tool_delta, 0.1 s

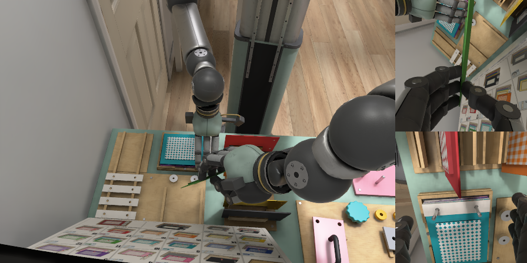R 16 720 461, 0 100 -5, -4 -5 -100, 126, tips 0 -75 145, 23 74 147, 0 74 146, -23 74 146. L 25 498 247, -49 79 36, 30 54 -79, 0, tips 0 8 144, 23 -6 146, 0 -6 147, -23 -6 146. Base. Camera 783, -1 82 58, 100 2 0

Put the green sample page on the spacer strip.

R495516466482501486500t500500500i500500500r500500500 L500500500500500500500t500486493i500508496m500510496r500507497 B500500500
